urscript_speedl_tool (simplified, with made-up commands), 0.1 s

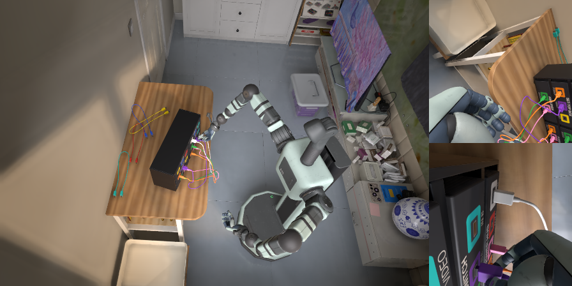R -17 1545 1043, -86 11 -50, 16 99 -5, 0, tips 9 31 103, 13 50 106, 6 38 52, -9 36 47. L 144 1471 521, -33 -8 94, 49 -87 10, 24, tips 12 -21 104, 18 -58 106, 3 -57 105, -10 -58 102. Base. Camera 1658, 5 83 55, 100 -5 0

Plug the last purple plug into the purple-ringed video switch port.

right: speedl(in_tool([0.001, 0.004, 0.013, 0.10, -0.01, 0.07]), a=5)
right: rq_move(253)
right: set_thumb([-0.022, 0.034, -0.034])
right: set_index([0.006, -0.027, -0.030])
right: set_middle([0.000, 0.000, 0.000])
right: set_ring([0.000, 0.000, 0.000])
left: speedl(in_tool([0.000, 0.000, 0.000, 0.00, 0.00, 0.00]), a=5)
left: rq_move(181)
left: set_thumb([0.000, 0.000, 0.000])
left: set_index([0.000, 0.000, 0.000])
left: set_middle([0.000, 0.000, 0.000])
left: set_ring([0.000, 0.000, 0.000])
set_base([0.000, 0.000, 0.00])
